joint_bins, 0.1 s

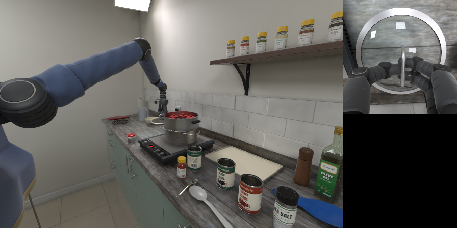R joints -41 128 -5 65 -49 46 93, 689 -940 145, 2 0 -100, 100 7 2, 0, tips 0 -4 155, 15 6 158, -15 5 158. Torso joints 702. Base. Camera -575 -478 468, 90 -38 -22, -40 -92 -3

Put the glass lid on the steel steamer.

135 131 123 129 125 133 125 0 128 129 128 128 128 128 128 128 128 128 128 128 128
